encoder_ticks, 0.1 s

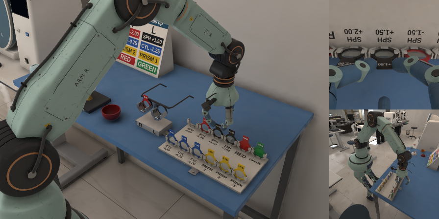R joints 22 35 88 5 48 -76, 507 -210 59, 2 0 -100, 63 78 1, 46, tips 0 -19 147, 17 10 147, -47 27 147. Torso joints 270. Base. Camera -292 -488 688, 70 42 -57, 50 -86 -2
2300,2447,3050,2103,2596,1179,46,0,-19,147,17,10,147,-47,27,147,270,0,0,2048

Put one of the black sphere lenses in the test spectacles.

2301,2447,3050,2103,2596,1178,43,0,-17,147,15,9,146,-47,27,147,270,0,0,2048
